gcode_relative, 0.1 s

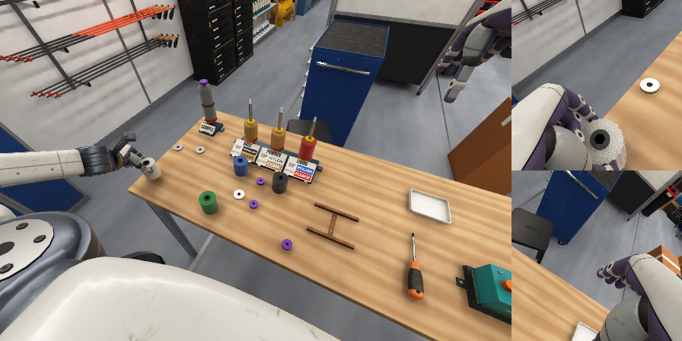R 610 -134 455, 0 0 -100, 100 0 0, 96, tips 15 -12 123, 21 106 124, 4 106 125, -13 107 122, -28 104 102. L 388 599 86, 36 -20 -91, -50 -87 0, 33, tips 15 -12 124, 15 -76 125, 7 -44 67, -9 -40 60, -21 -40 54. Base. Head 25 51. Camera 119 33 645, 57 27 -78, 43 -90 0

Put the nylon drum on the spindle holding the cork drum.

T2 G91 G1 X12.3 Y-16.3 Z11.3 A0.0 B0.0 C0.0 S17.7
